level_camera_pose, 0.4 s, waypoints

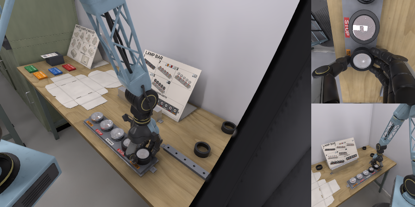R -27 582 471, 2 100 2, 68 -2 73, 64, tips 0 -47 175, 30 26 177, 0 40 178, -30 29 177. Camera 1487, 2 58 82, 100 -4 0
R493646368502600502568498573064t500500500i500500500m500500500r500500500

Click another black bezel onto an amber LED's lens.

R493645368501600502568498573067t500499500i500502500m500502500r500502500
